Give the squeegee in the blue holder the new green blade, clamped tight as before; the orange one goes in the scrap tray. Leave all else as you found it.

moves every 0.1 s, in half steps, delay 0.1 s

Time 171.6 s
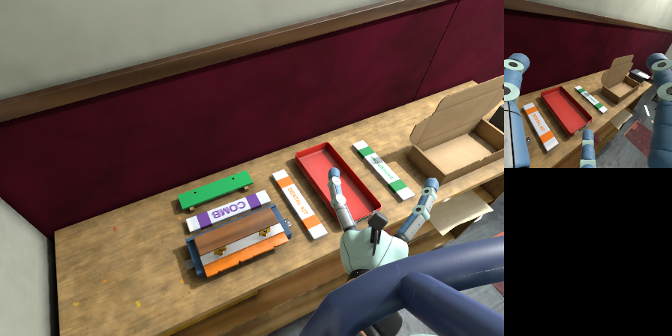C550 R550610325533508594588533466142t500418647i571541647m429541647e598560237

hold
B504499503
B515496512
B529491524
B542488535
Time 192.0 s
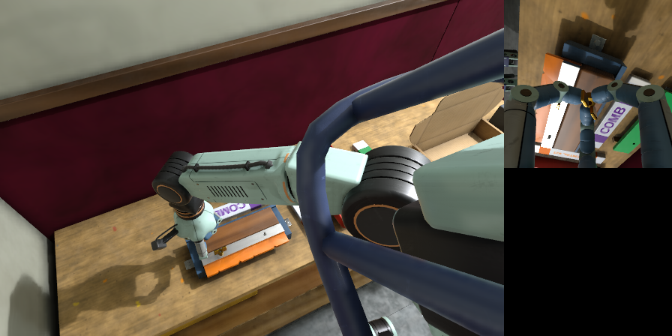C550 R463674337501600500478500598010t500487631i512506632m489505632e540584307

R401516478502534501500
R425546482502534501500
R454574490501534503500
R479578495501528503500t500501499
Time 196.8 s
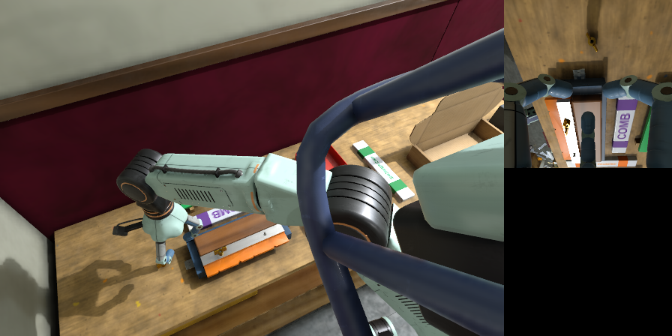C550 R453671337499600497516503599040t500472633i524513632m475515633e533590307

R601502523496496499500
R587500518496496499500
R566500514497496498500
R538500509
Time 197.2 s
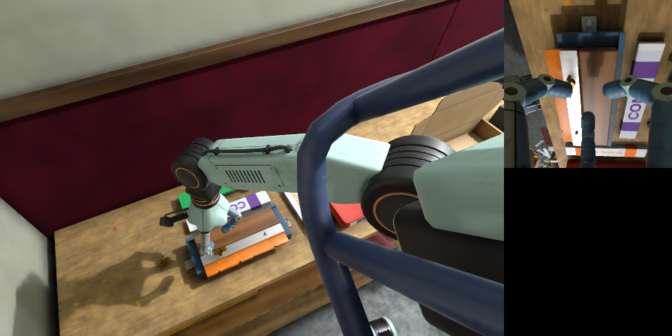C550 R475672341498600494513506599040t500472633i524513632m475515633e549578308

hold
hold
hold
R499514497t500496501i506504503m495503503
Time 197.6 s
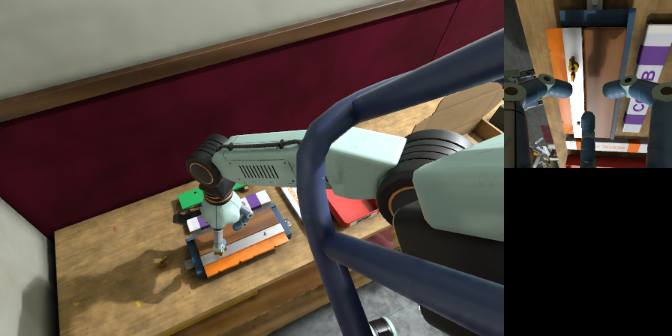C550 R480672342499600493512507599040t500472633i524513632m475515633e552577308

R499528497t500492507i514508514m487507514
R498532499t500485513
R502526501
R511516515t500493506
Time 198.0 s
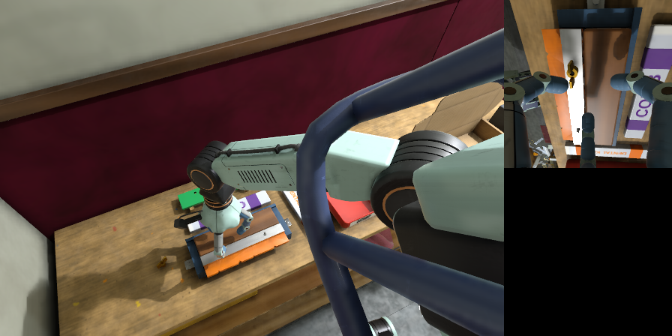C550 R479676342500600493512507599063t500463640i536520644m464521644e550578309

R519506532t500498502
R509500540
R491500538
R472500527
